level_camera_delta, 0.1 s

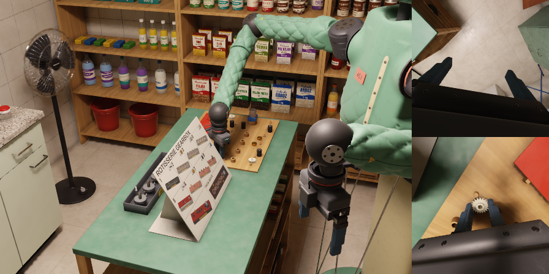R 34 1111 1756, 0 100 0, -54 0 84, 30. L 215 649 730, 0 100 0, 33 0 -94, 110. Base. Camera 1135, -1 50 86, 100 3 0

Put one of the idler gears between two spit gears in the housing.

R499488500500500500470 L500500500500500500500 B500500500
